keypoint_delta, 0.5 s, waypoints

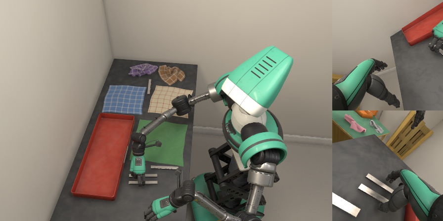R -126 1343 767, 0 100 0, 0 0 -100, 71, tips 15 4 125, 24 90 126, 6 90 126, -10 40 66, -21 39 59. L -24 1196 509, 0 100 0, 99 0 15, 96, tips 15 12 123, 21 -106 124, 4 -106 125, -13 -107 122, -28 -104 102. Base. Camera 2229, 0 74 68, 100 0 0

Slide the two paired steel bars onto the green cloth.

R500522500500500506500500497t500500500i500500500m500500500r500500500l500500500 L500500500 B500500500
